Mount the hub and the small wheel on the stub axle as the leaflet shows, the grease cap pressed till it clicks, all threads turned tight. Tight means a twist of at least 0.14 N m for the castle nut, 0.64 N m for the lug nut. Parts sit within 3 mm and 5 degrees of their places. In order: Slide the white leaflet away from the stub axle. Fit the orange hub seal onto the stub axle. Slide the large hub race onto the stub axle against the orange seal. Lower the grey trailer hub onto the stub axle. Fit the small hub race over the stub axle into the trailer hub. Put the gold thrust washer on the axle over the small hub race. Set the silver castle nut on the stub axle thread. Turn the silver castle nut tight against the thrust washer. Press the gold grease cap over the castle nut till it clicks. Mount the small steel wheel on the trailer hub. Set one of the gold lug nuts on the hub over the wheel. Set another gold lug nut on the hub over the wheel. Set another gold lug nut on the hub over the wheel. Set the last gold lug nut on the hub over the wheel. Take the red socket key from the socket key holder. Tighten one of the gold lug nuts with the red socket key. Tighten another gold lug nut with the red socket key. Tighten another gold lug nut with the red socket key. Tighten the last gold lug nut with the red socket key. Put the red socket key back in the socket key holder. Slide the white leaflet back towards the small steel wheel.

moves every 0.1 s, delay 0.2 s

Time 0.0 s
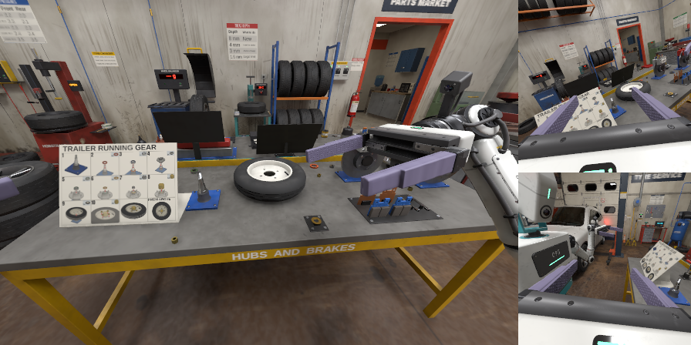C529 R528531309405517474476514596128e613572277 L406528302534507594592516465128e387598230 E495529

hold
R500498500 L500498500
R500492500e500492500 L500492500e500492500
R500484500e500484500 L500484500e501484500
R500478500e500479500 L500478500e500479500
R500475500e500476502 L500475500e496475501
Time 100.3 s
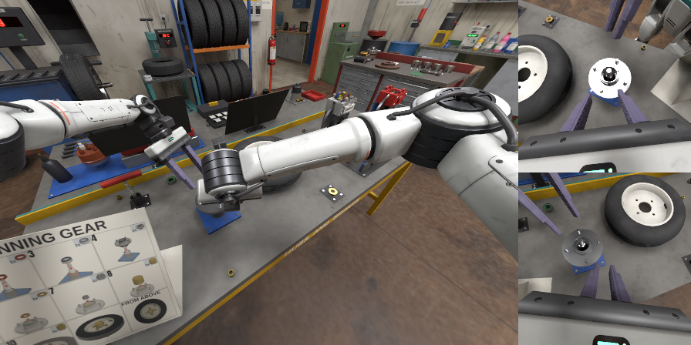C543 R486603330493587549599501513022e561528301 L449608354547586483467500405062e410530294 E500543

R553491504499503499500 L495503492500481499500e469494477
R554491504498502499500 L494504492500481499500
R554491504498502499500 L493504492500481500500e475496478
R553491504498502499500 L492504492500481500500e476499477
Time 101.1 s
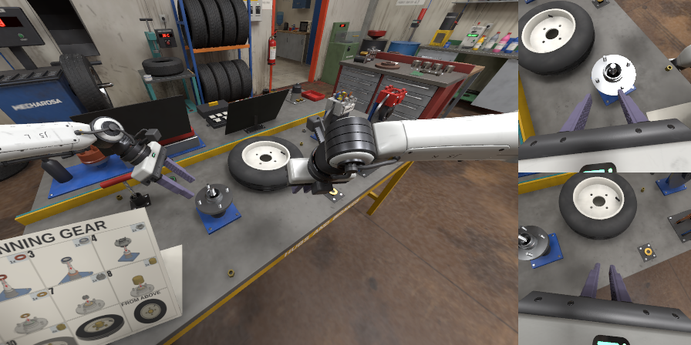C543 R533595333496589546600501507022e606524286 L443610347550586514526501403062e383527274 E500543

R553491504498502499500 L489504497500481499500e488504484
R553490504499503499500 L488505498500481500500e489503484
R553491504 L487505500500481500500e490505485
R551491504499502500500 L487505502499481499500e493505489
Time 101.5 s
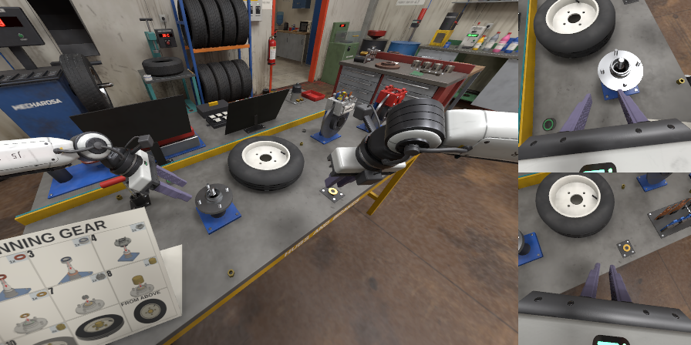C543 R557590335498590544600500504022e622525271 L439612346545585528552500415062e376528265 E500543

R547492503498502500500 L487506504499481499500e495505492
R539493503499502499500 L486506508500481500500e496505494
R530494502 L485505510500480500500e499504499
R519497501499501499500 L484505513501480500500e501500502
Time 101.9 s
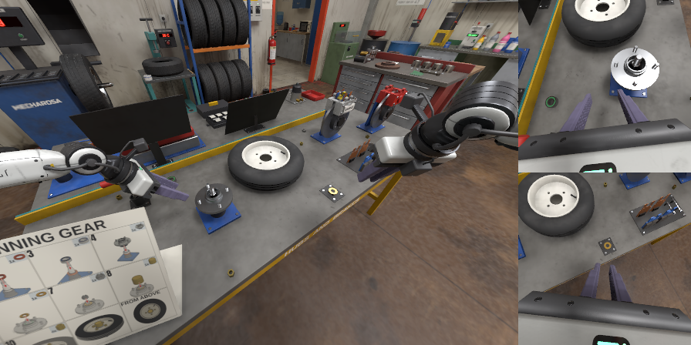C543 R580586337499591543600500501022e632528254 L432615348534585541577500436062e372531260 E500543

R509499501 L485505515501481500500
R503499501 L486505516500481500500e504505508
L485506516500480500500e504507508
R500500500 L485505517501480500500
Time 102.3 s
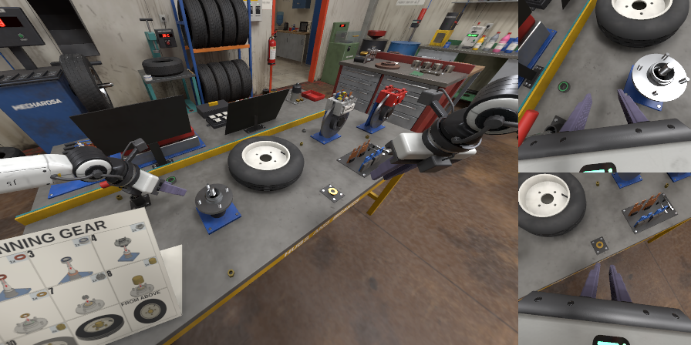C543 R585585337500591542600500500022e633529251 L426617353522584549591500458062e373531261 E500543

L486504517501480500500
L487503517501481500500
L487504516500481500500
L488503517500480500500
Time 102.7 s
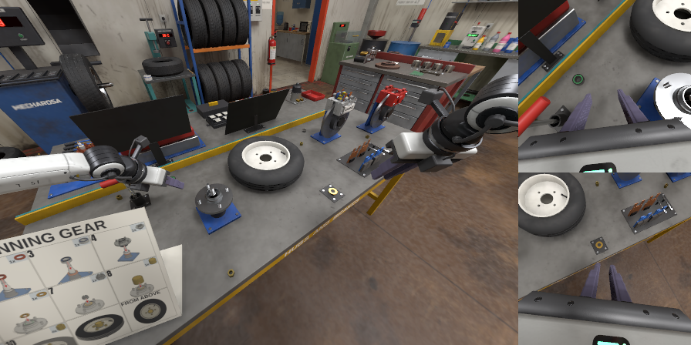C543 R586585337500591542600500500022e633529251 L420619360507584554599500487062e376533266 E500543

L488504517501480500500
L488503517501481500500
L488503516501481500500
L489504516501481501500e519500519
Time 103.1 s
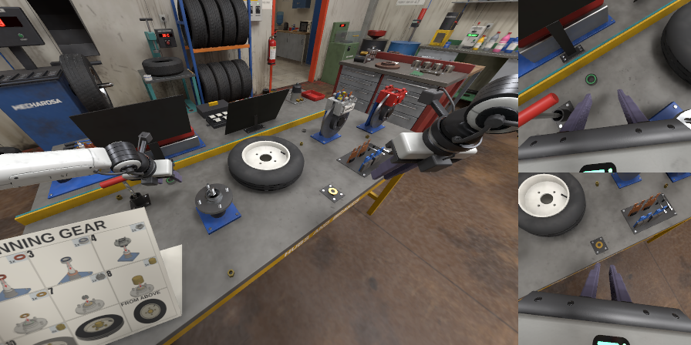C543 R586585337500591542600499500022e633528251 L414620369489584554598500520062e382535275 E500543

L489504516500481501500
L490504514500482500500
L490507513501484500500
L489515515501489500500
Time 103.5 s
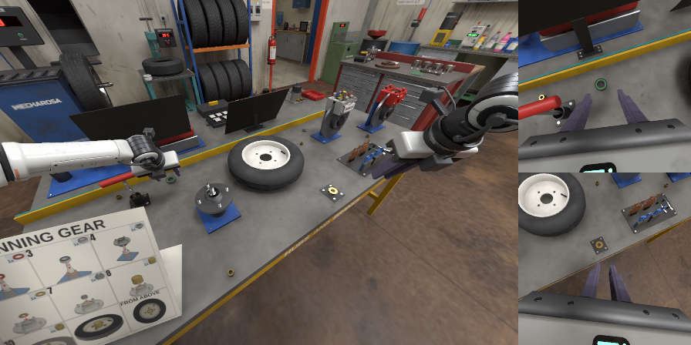C543 R586584337500591542600499500022e633528251 L409622376474583549588500547062e391536283 E500543

L489520517
L491519514500499500500
L494514510
L497508504
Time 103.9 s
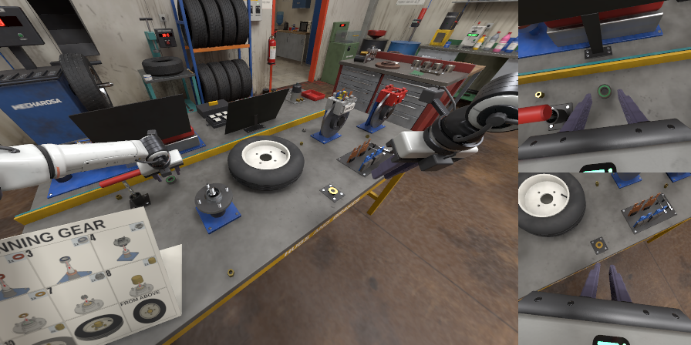C543 R586584337500591542600499500022e633528251 L404629382469583546583500556062e398542288 E500543

L499502501
hold
hold
hold
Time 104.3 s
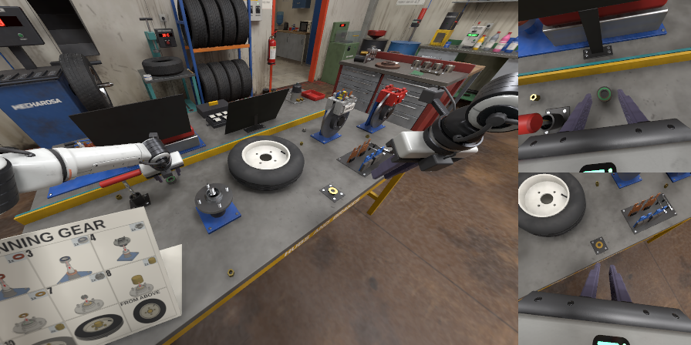C543 R586584337500591542600500500022e633528251 L403631383469583546583500556062e399544289 E500543

L499503502
L497506504
L495510506
L494512508
L495511507501500501500
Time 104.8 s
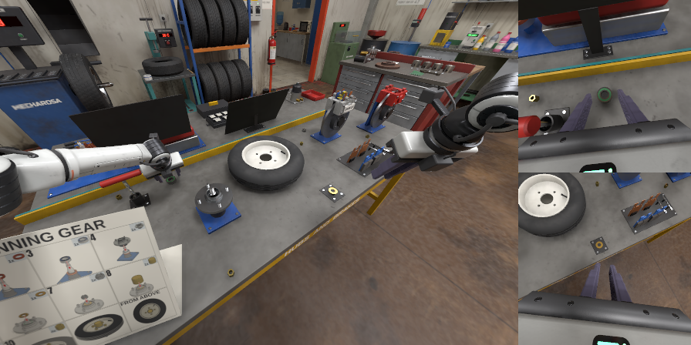C543 R586584337500591542600500500022e633528251 L402633384469583546583500556062e401546290 E500543

L496508504
L499504502
hold
hold
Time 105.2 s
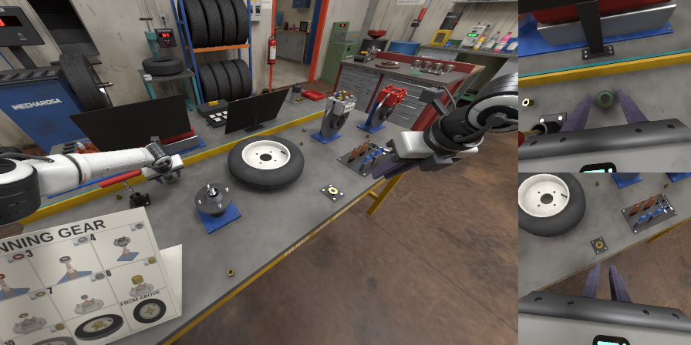C543 R586584337500591542600500500022e633528251 L400637387468583546583500556062e403548290 E500543

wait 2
L499500500500500500460
L499500500500500500460
L500500500500500500460
L500500500500500500460
L500500500500500500460
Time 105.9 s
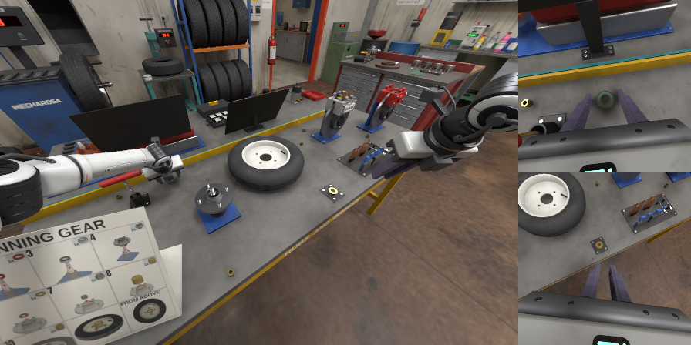C543 R586584337500591542600500500022e633528251 L400637387468583547583500556050e403549291 E500543

hold
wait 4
L501494499
L503486497
L506474493
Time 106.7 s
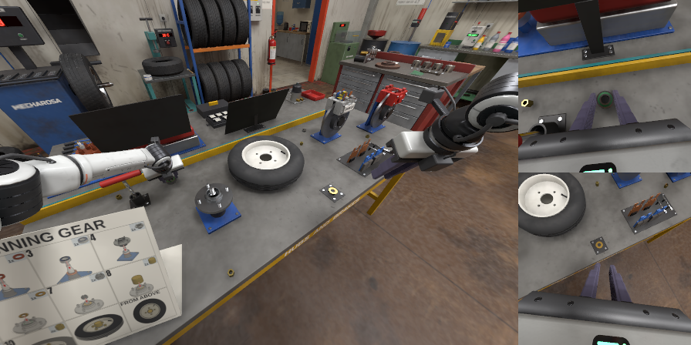C543 R586584337500591542600500500022e633528251 L400637387468583547583500556040e403549291 E500543

L511466489500501500500
L521466483499505500500
Re500499500 L532471477499508500500e484476490
L538475475499510500500e487479490
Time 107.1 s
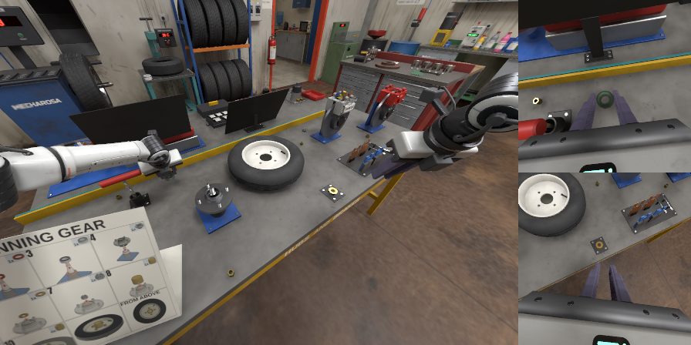C543 R586584337500591542600500500022e633528251 L404625383469582547584500555040e396539287 E500543

L540477474499510500500e490481491
L541478474499510500500
L542478473499511499500
L542478473499511499500
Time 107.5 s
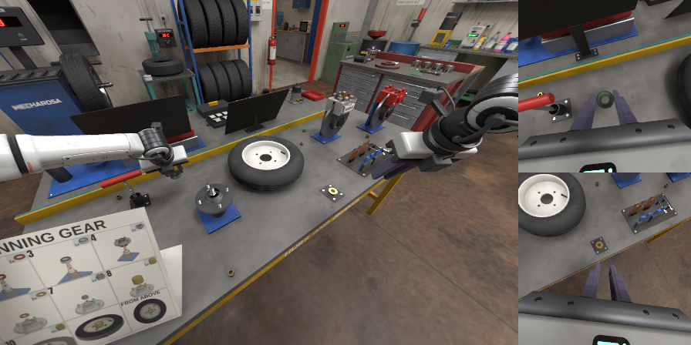C543 R586585337500591542600500500022e633529251 L421614372476583551591500542040e392531283 E500543

L541478473500510500500
L541477474500510500500
L541477474499510500500e505486502
L541478473499511500500e508483503
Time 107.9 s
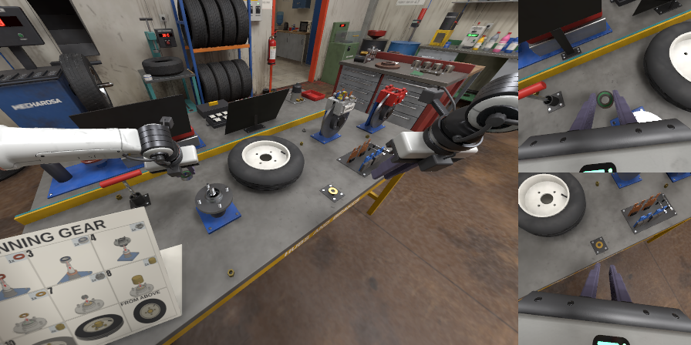C543 R586585337500591542600500500022e633528251 L437605362484583554596500529040e391528282 E500543

L540480474499510500500
L534491478499508500500
L526502484500507499500
L514510491
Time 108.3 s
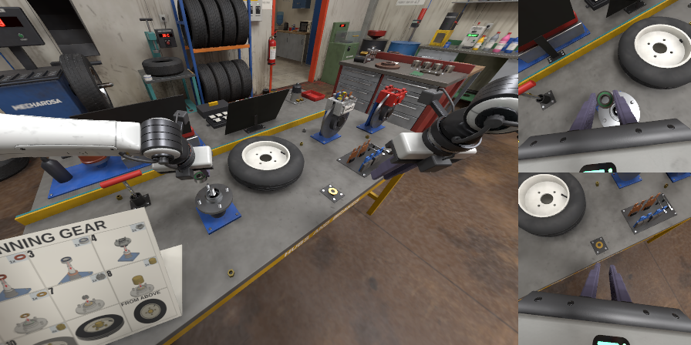C543 R586585337500591542600499500022e633529251 L455596350492583555599501513040e393522283 E500543

L504512497
L500508500
hold
hold
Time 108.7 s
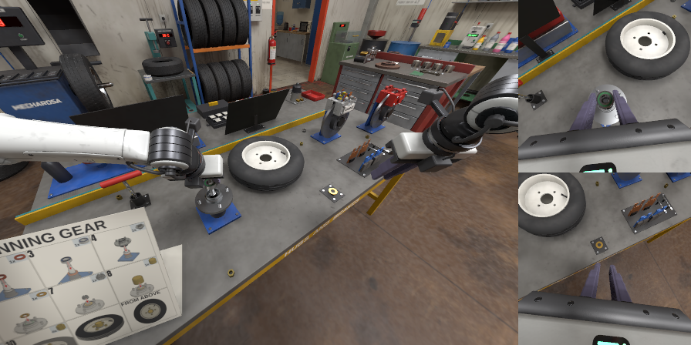C543 R586585337500591542600500500022e633529251 L462599345496583556600500507040e396523285 E500543

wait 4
L500504500
L500510500
L500513500
L500513501
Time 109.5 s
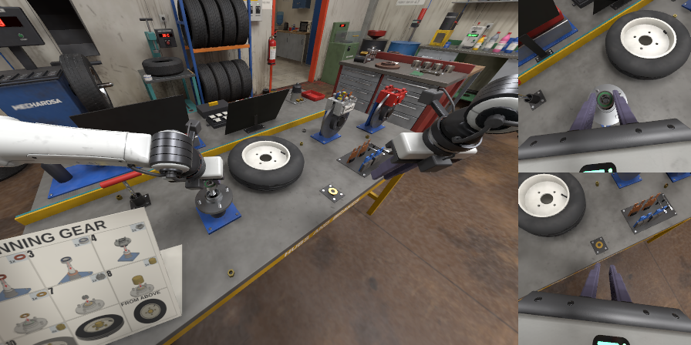C543 R586585337500591542600500500022e633529251 L462601346496583555600500507040e396525285 E500543

L500513500
L500511500e502502502
L500510500
L501508500
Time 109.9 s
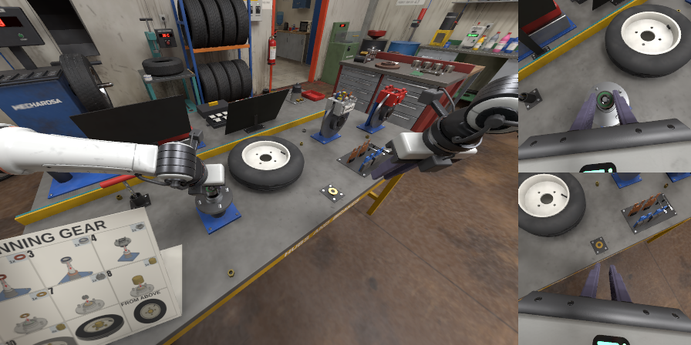C543 R586585337500591542600500500022e633529251 L462606346496583555600500507040e396527286 E500543

L500505499
hold
hold
L500500500500500500516
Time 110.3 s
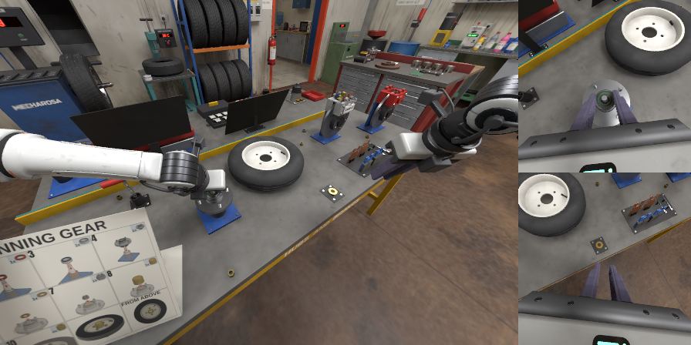C543 R586585337500591542600500500022e633529251 L462610346496583556600500507040e397528287 E500543

hold
hold
hold
hold
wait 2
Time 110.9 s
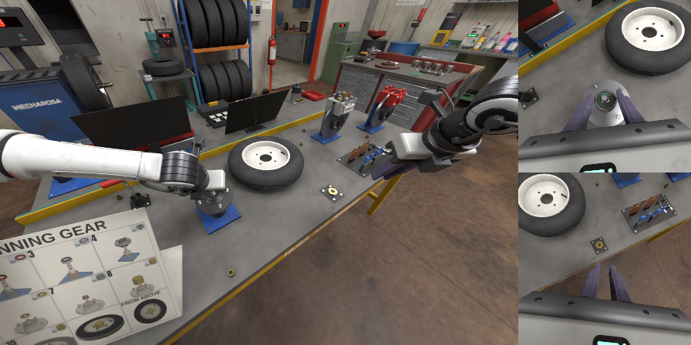C543 R586585337500591542600500500022e633529251 L462610346496583556600500507056e397528287 E500543

hold
L500498501
L500496501
L500494501
L501495501
hold
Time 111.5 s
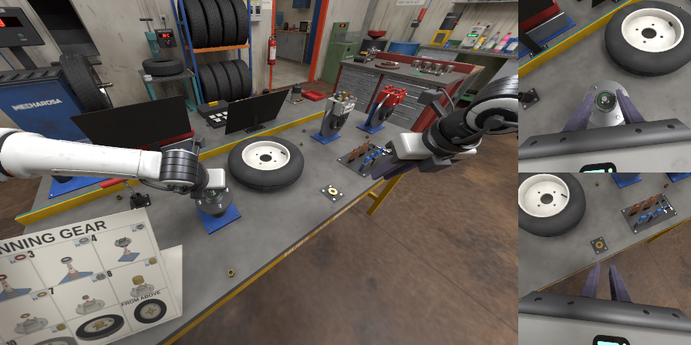C543 R586585337500591542600500500022e633529251 L462609346496583556600500507056e397528287 E500543

L500499500
L500500500500500500464
L500500500
hold
hold
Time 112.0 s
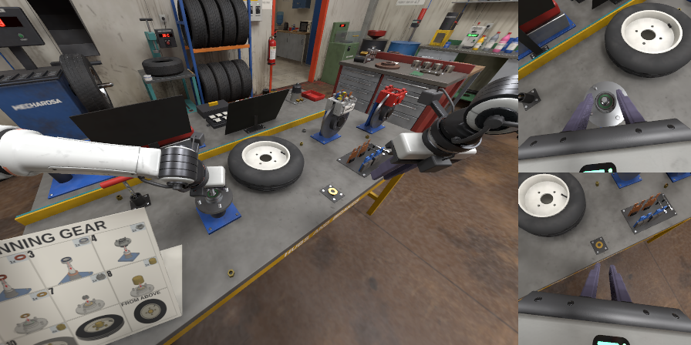C543 R586585337500591542600500500022e633529251 L462608346496583556600500507056e397527287 E500543

hold
hold
hold
L500503500
L500505500
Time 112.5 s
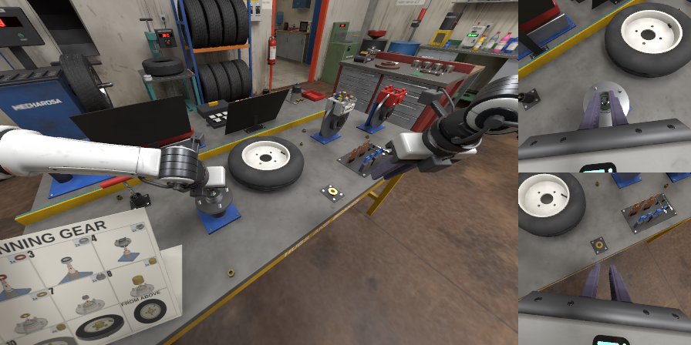C543 R586585337500591542600500500022e633529251 L462608346496583556600500507020e397527287 E500543

L500506500
L500506500
L500506500
L500505500
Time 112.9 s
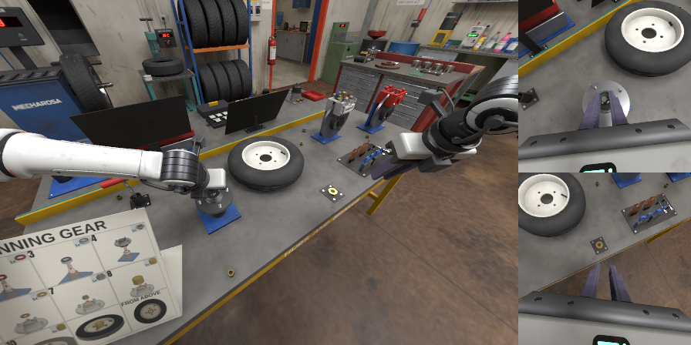C543 R586585337500591542600500500022e633529251 L462610346496583556600500507020e397529287 E500543

L499506500
hold
hold
R499505504500500500532 L499503500
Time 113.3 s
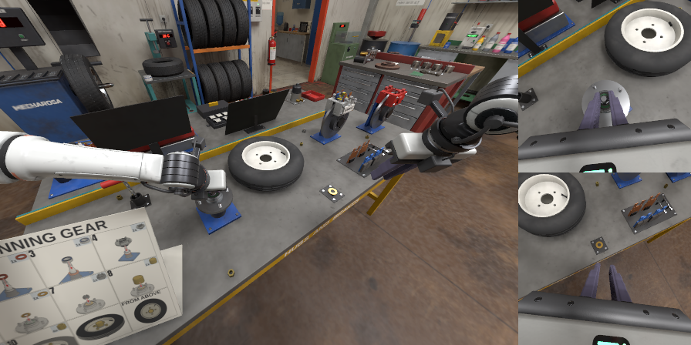C543 R586585337500591542600500500022e633529252 L462610347497583556600499507020e397529287 E500543

R498512509 L499500500
R496522516500499500500 L500494500499500501500
R494529522501498500500 L499486500
R492536527501498501500 L495475499e494484493
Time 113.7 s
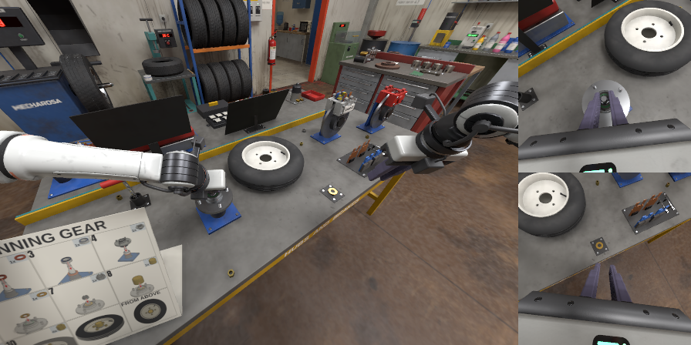C543 R585589340500591542600500500022e633529253 L462610346496583556600500507020e397529287 E500543

R492540530500498501500 L488468497499501500500
R492541530500497500500e484506528 L473472494497501500500
R492540530501497500500 L458480492495502500500
R492538528501498500500 L452484491494502500500
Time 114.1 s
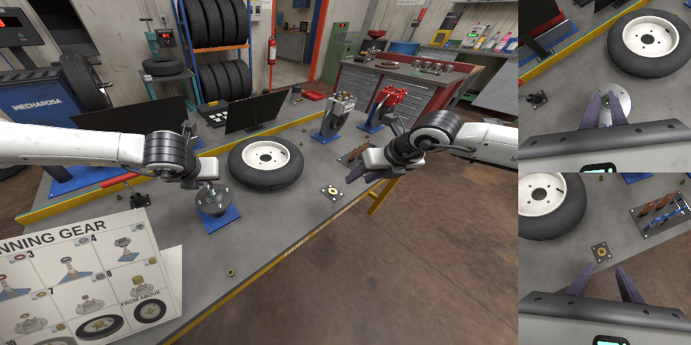C543 R582605352498591541600500504054e628532263 L458598345497584555600500506020e393523283 E500543

R493537525501498500500 L452485490495502500500
R496534521 L452485490495502501500
R498529517 L452485490495502501500e477502463
R499521512 L455485491495502500500
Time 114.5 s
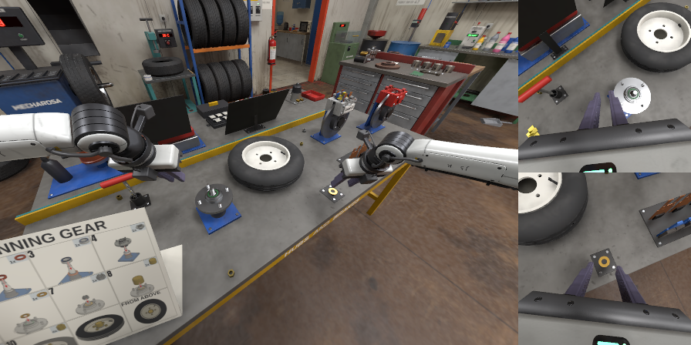C543 R578624364497591541600500507054e619539276 L434590340498588547600500503020e376523263 E500543

R500514507 L461488492496502500500
R500507504 L472491494497501501500
L483495496498500501500
L493498499
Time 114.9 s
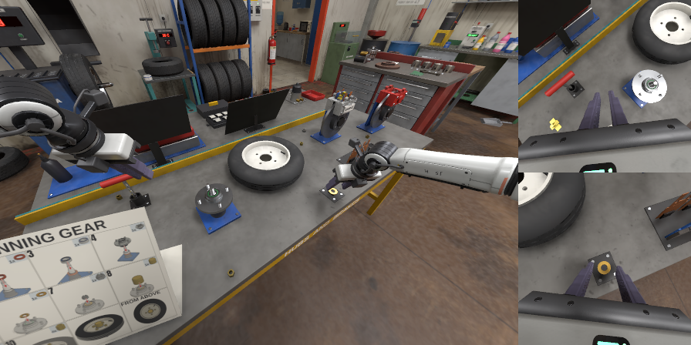C543 R578631368497591542600500507054e615542279 L417585337500591542600500500020e369525251 E500543

hold
L500500500
hold
R500500500 L500500500
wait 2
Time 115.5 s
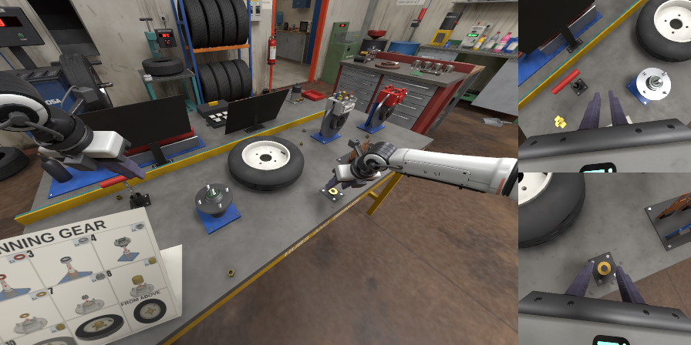C543 R578631368497591542600500507054e615542279 L415584336499591541600501500020e369525250 E500543

R500503501
R500507503
R499511504
R499513505
R500511505
R500508503
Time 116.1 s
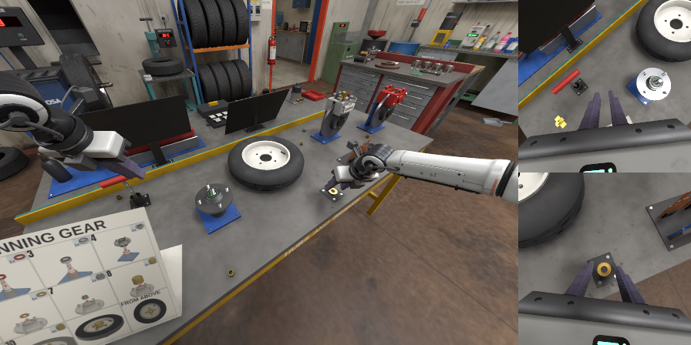C543 R578634369497591542600500507054e613544281 L415584336499591542600501500020e369525250 E500543

R500504502
R500501501
hold
hold
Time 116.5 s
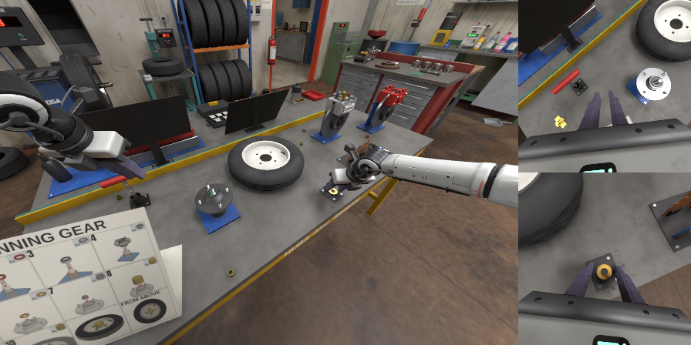C543 R578637371497591542600500507054e612546282 L415584336499591541600501500020e369525250 E500543

hold
R500500500500500500460
R500500500500500500460
R500500500500500500460
hold
R500500500500500500460
R500500500500500500490
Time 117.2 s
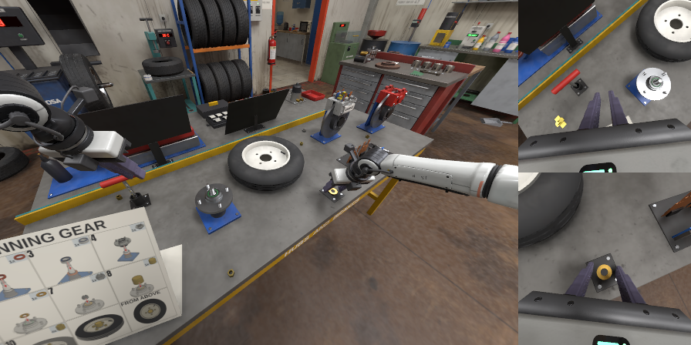C543 R578637371497591542600500507044e612546282 L415584336499591541600501500020e369525250 E500543

R500500500500500500490
R500500500500500500490
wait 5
R500494499
R500486497
R498474495e507484495
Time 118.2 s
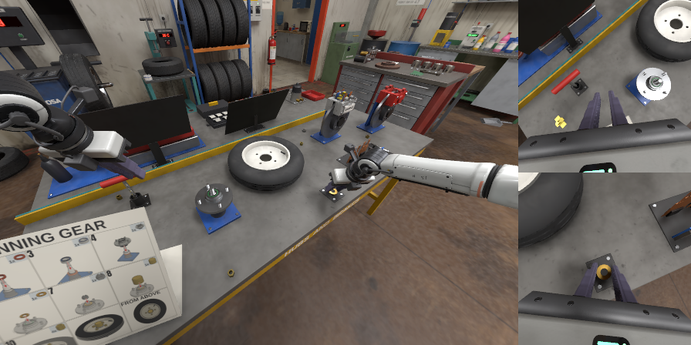C543 R578637370497591542600500507035e613545281 L415584336499591541600501500020e369525250 E500543

R493467492
R477470491500496500500
R461478490499492500500
R452483490499490500500
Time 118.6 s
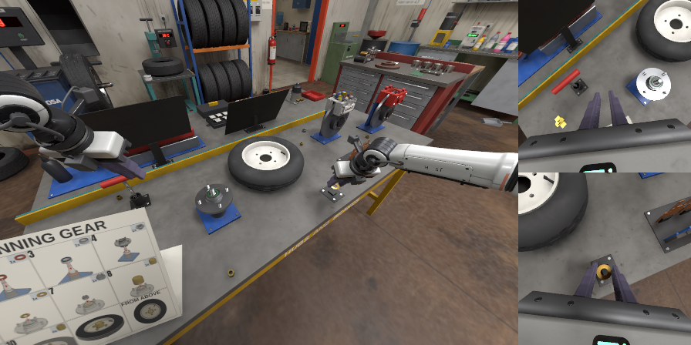C543 R575626368497590543600500508035e615540280 L415584336499591542600501500020e369525250 E500543

R450486490500490500500
R450488491500490500500e484492513
R449488491500490500500e482491514
R449488491500490501500e481495514
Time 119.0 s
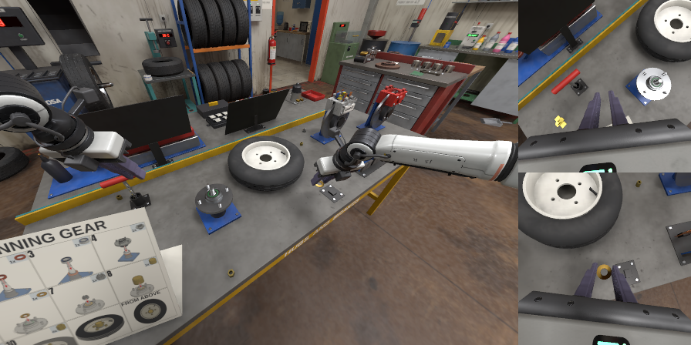C543 R552618363490591541597500525035e610536284 L415584336499591541600501500020e369525250 E500543

R450488490500490501500e478495515
R450488490500490500500
R449487490500490500500
R449487490500491501500
